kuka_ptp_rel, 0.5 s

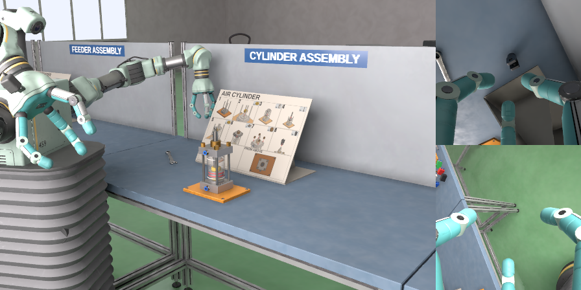R joints 151 83 -112 115 -130 109 5, 445 -479 308, 65 -11 -75, -74 13 -66, 86, tips 0 -51 147, 45 25 147, -45 25 147. L joints 130 76 -121 62 -122 120 -4, 411 657 154, 9 -7 -99, 60 80 0, 38, tips 0 27 147, 23 -14 147, -23 -13 146. Torso joints 251. Base. Camera 860 -1203 504, -20 95 -24, 98 21 -2

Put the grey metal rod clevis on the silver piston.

R: PTP_REL {A1 0.09, A2 0.06, A3 0.04, A4 0.10, A5 -0.05, A6 0.14, A7 -0.04}
R: GRIP(86.4)
L: PTP_REL {A1 -11.33, A2 -0.36, A3 2.89, A4 1.11, A5 7.80, A6 -12.12, A7 7.18}
L: GRIP(37.7)
